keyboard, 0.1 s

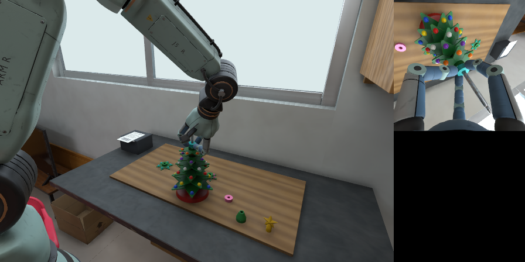R -9 281 602, -26 85 46, -42 -53 74, 21, tips 0 -12 132, 17 10 146, -20 11 148. Base. Camera 482, 0 36 93, 100 0 0

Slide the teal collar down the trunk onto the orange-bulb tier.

> x15 index 5 2 1 middle -6 3 1
